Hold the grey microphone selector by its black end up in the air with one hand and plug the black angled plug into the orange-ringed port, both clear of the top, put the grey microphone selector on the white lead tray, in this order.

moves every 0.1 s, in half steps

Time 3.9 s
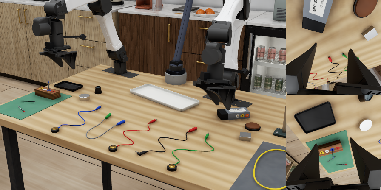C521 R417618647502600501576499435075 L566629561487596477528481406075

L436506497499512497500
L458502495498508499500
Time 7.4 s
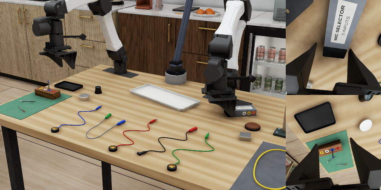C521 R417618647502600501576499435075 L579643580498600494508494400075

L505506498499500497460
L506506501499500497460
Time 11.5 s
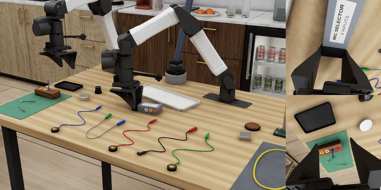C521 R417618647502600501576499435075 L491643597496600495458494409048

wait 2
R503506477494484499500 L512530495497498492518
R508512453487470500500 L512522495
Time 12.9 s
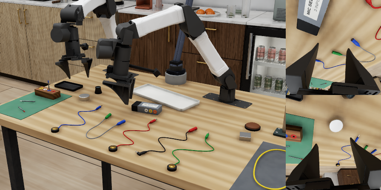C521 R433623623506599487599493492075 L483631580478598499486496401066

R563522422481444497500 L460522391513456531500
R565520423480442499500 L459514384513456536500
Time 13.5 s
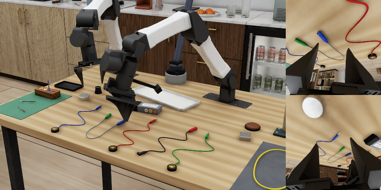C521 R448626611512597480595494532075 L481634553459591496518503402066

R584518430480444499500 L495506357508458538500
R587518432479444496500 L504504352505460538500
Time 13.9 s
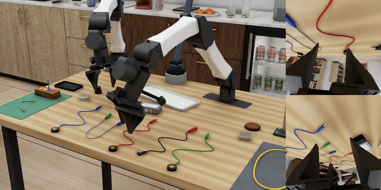C521 R461628604518596477584497555075 L485634531448584488537510408066

R594516442479442496500 L533502362502466532500
R597514443479444496500 L537502376500470527500
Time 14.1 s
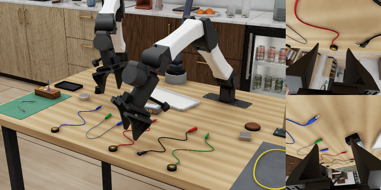C521 R467629601521595476576499566075 L489634521444581482545512412066

R602516448479444496500 L533504402500476522500
R605516451479446496500 L524504425500482518500
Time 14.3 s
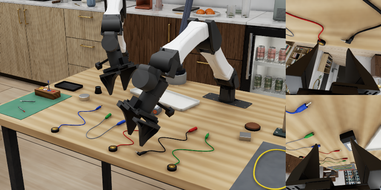C521 R474629598525594476567502575075 L493634512441578478551514415066

R603516460481448497500 L512506448500488513500
R596514465484454496500 L504506464501492512500
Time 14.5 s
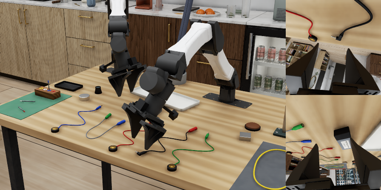C521 R482630596528593476557504582075 L496634508440576475555516418066

R580512470487462496500 L495506478
R562510475488472496500
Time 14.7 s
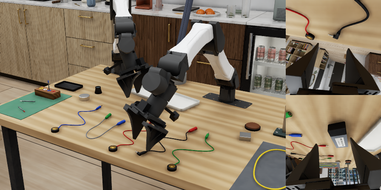C521 R488631595531592476549506587075 L496634506440575474556516418066

R546510480492480498500
R533508483495486497500 L491510491
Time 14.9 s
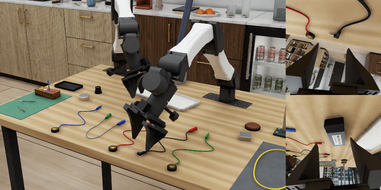C521 R492631594532592476544508590075 L496634506439575474556517419066

R521510484496490498500
L493510492501500503500
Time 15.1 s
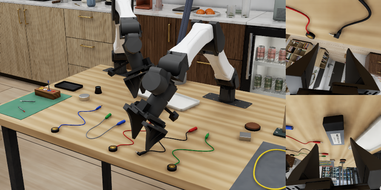C521 R493631594532592476542509590075 L496634506439575474555517419066

hold
hold
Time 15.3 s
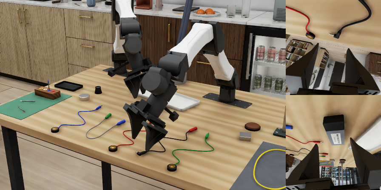C521 R493631594532592476541509591075 L496634506439575474555517419066

R494518508512500504500 L502528501504504497460
R479528523525506508500 L510546507507510490500
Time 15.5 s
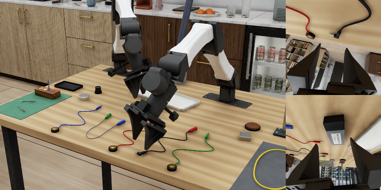C521 R493631593532592476541509591075 L496634506439575474555517418046

R473540522530508511500 L513560511508512488500
R471550517532510512500 L513568513511512487500
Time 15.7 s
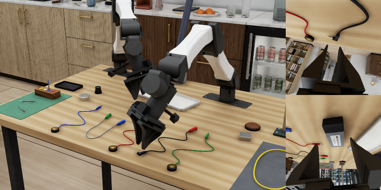C521 R492633594531593481542504591075 L497637506440576476554516417026

R476556504 L513564515512510488500
R478560496518508509500 L510552512
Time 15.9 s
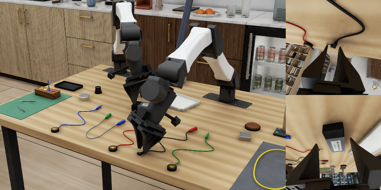C521 R491636594529595486543500590075 L498641508442579479553516417026

R482562500513506506500 L507538508
R486564511513504506500 L504530504506504496500
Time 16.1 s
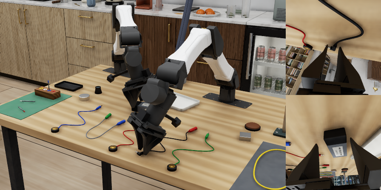C521 R490640594528595488544498590075 L498641508442579479552516416026

R488556514
R490552515509504504500
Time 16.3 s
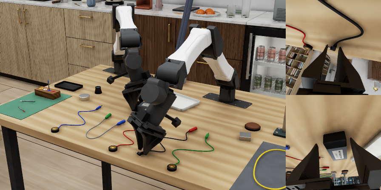C521 R490642595527596490544497590075 L498642508442579479552516416026

hold
L504530504
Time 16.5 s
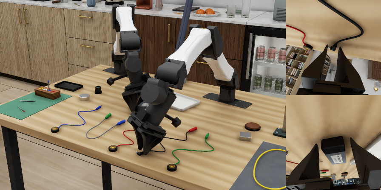C521 R490644596527596491544496590075 L498642508442579480552516416026

hold
hold
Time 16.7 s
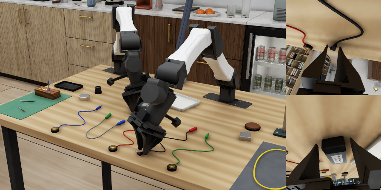C521 R490644596527596491544496589075 L498642508442579480552516416026

R492524503505502503460 L504530504506502496474
R492524503505502503460
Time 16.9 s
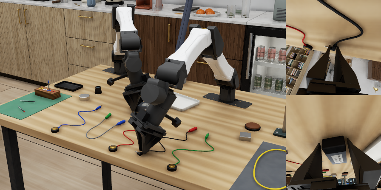C521 R490644596527596491544496589051 L498642508442579480552516416008

R492524503505502503460
R492524503505502503490
R492524503505502503490
R492524503505502503490
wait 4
R503476504502500496500 L506482514505504498500
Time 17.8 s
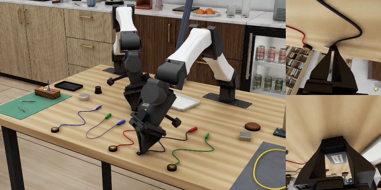C521 R490644595527596491544496589048 L498642508442579480552516416008

R511430501496496489500 L509434522504510500500
R521390484486492479500 L514386529503516504500
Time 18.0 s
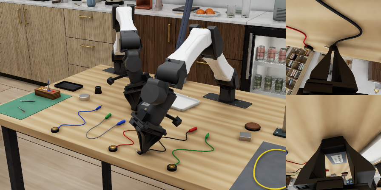C521 R490642596527596492544495590048 L499641509443580482551517416008

R533362461470488470500 L519342534498524508500
R537360453461484463500 L529322546495530515500
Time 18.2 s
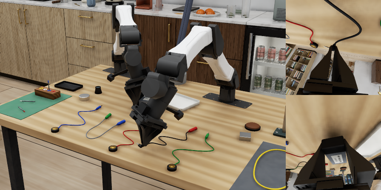C521 R492636594532594488542497591048 L499633511442580485547518414008

R535372461458482459500 L544320560494536517500
R529392477463484462500 L549334571490542520500
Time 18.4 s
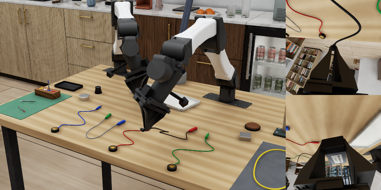C521 R493628592540590483539500592048 L502620514438577487540518410008

R526416484466486465500 L545356576488548521500
R521440493474488471500 L537392583488552521500
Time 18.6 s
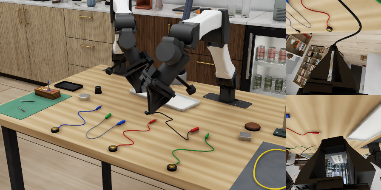C521 R494624592546586478538503593048 L505609517433573490531515406008

R519456494480488477500 L529428590488556519500
R516460490 L518458598491558518500
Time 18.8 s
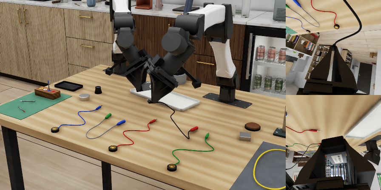C521 R495623592550584478536503593048 L507604523429571496519513403008

R514460489 L509478603490560520500
R511462492483494489500 L500486598487560522500
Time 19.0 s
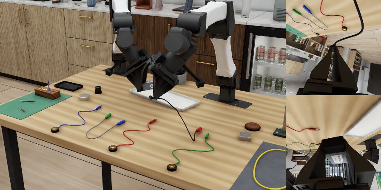C521 R495623592551583478535503594048 L508604530427569504506512401008

R508462493485496490500 L495488596482560527500
L492488592480558530500
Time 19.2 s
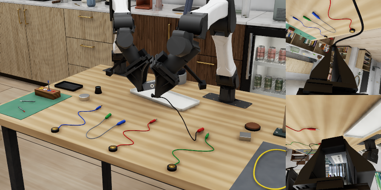C521 R495623593552583478535503594048 L509605536426566512494511401008

L491490594479558534500
R506462487 L490494596480554537500
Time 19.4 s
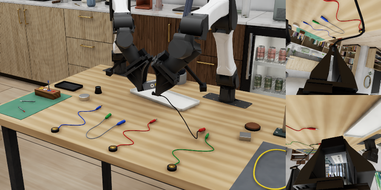C521 R495623592552582478535503594048 L509606543424562520481508402008

L495498596480548535500
L504502600487538531500
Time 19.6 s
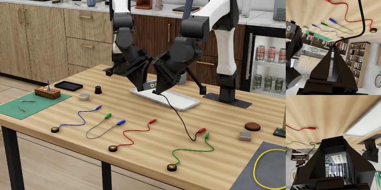C521 R495623592552582478535503594048 L510608550423558526471505404008

L510502601492528525500
L514500589494520517500
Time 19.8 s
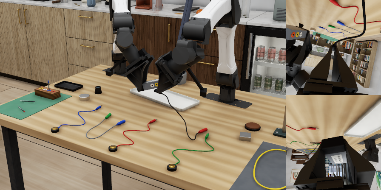C521 R495623592552582478535503594048 L512610558423556531465504406008

L513498573494512513500
L509494549494508508500
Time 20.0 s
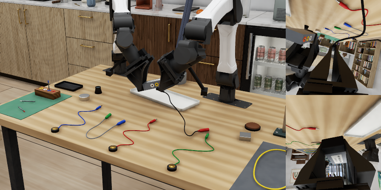C521 R495623592552582478535503594048 L513610563423555533463503407008

L505496534493504505500
hold
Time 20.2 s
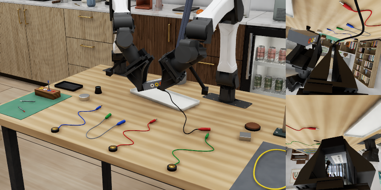C521 R495623592552582478535503594048 L514610565423555533462503408008

hold
hold
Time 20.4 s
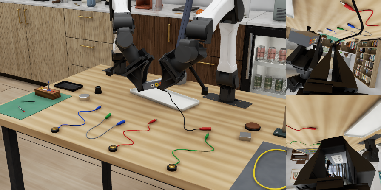C521 R495623592552582478535503594048 L514610566423555533462502408008

hold
hold
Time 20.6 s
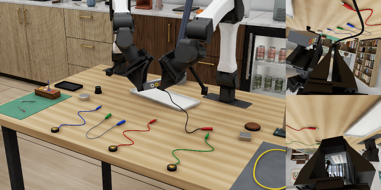C521 R495623592552582478535503594048 L514610566423555533462501408008

hold
hold
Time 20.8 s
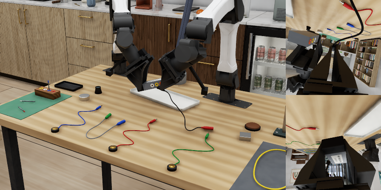C521 R495623592552582478535503594048 L514610566423555533462501408008

hold
hold
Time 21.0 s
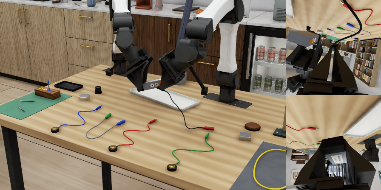C521 R495623592552582478535503594048 L514610566423555533462501408008

hold
hold
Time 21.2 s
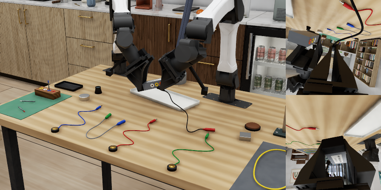C521 R495623592552582478535503594048 L514610566423555533462501408008

hold
hold
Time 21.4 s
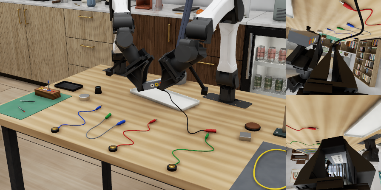C521 R495623592552582478535503594048 L514610566423555533462501408008

hold
hold
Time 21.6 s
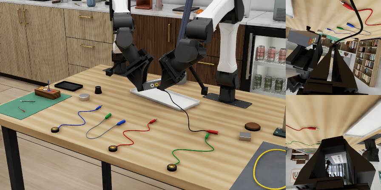C521 R495623592552582478535503594048 L514610566423555533462501408008

hold
hold
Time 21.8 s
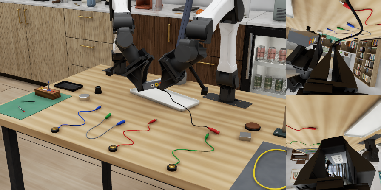C521 R495623592552582478535503594048 L514610566423555533462501408008

hold
hold
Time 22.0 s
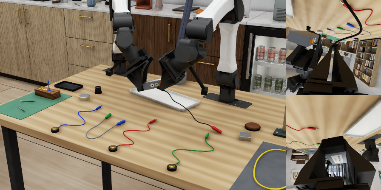C521 R495623592552582478535503594048 L514610566423555533462501408008

hold
hold
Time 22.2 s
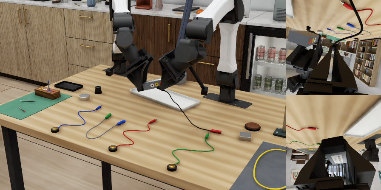C521 R495623592552582478535503594048 L514610566423555533462501408008

hold
hold
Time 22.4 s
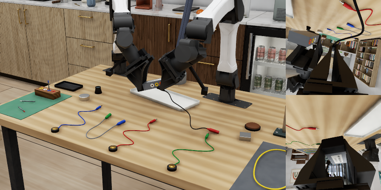C521 R495623592552582478535503594048 L514610566423555533462501408008

hold
hold
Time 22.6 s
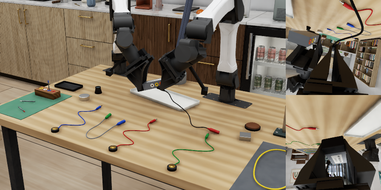C521 R495623592552582478535503594048 L514610566423555533462501408008

hold
hold
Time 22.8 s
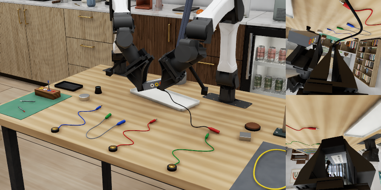C521 R495623592552582478535503594048 L514610566423555533462501408008

L501498516497500501500
L504502524496498500500
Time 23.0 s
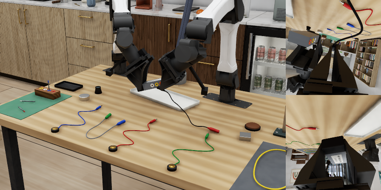C521 R495623592552582478535503594048 L514611566423554533462501408008

L507502535
L508502538
